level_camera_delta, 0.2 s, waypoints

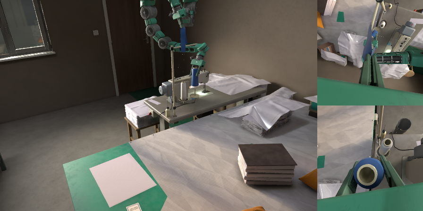R 261 623 1944, -37 85 -37, -71 0 71, 52. L 176 236 1965, 28 96 -8, -46 21 86, 2. Base. Camera 1727, -3 41 91, 100 6 0

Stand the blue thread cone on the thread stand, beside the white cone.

R500499500500500500488 L500500500500500500503
